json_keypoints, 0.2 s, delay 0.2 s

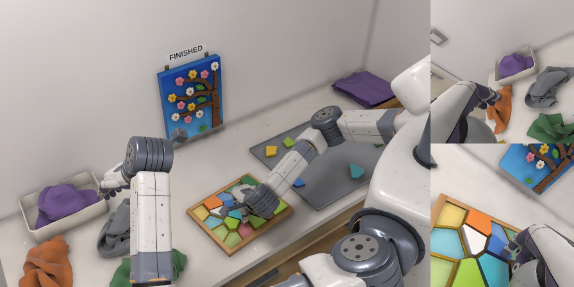R 514 -53 39, 12 -8 -99, 82 -55 15, 35, tips 14 12 125, 15 82 126, 7 43 69, -10 41 60, -22 41 54. L 564 284 358, 0 0 -100, -100 0 0, 96, tips 15 12 123, 21 -106 124, 4 -106 125, -12 -107 122, -28 -104 102. Base. Camera 13 650 1028, 49 -59 -63, -79 -61 -5
{"right": {"points": [499.4, -43.6, 157.4, 491.4, -37.8, 34.7, 536.8, -68.2, 42.7], "thumb": [14.5, 12.0, 124.5], "index": [14.6, 81.8, 125.8], "middle": [6.7, 42.8, 68.7], "ring": [-9.9, 40.8, 59.7], "little": [-21.9, 40.6, 54.0]}, "left": {"points": [564.3, 284.1, 478.0, 506.3, 284.0, 358.0, 622.3, 284.0, 358.0], "thumb": [15.1, 12.0, 123.1], "index": [21.1, -105.7, 124.2], "middle": [4.0, -106.2, 125.3], "ring": [-12.5, -106.9, 121.5], "little": [-28.1, -104.4, 102.2]}, "base": [0.0, 0.0, 0.000]}

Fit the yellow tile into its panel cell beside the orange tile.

{"right": {"points": [502.1, -51.4, 173.8, 493.6, -45.3, 51.1, 538.8, -76.1, 58.9], "thumb": [14.5, 12.2, 124.5], "index": [14.6, 82.0, 125.8], "middle": [6.7, 43.9, 73.4], "ring": [-9.9, 40.3, 65.4], "little": [-20.9, 39.4, 58.9]}, "left": {"points": [564.4, 284.1, 477.9, 506.3, 284.0, 358.0, 622.3, 284.0, 357.9]}, "base": [0.0, -0.1, 0.000]}
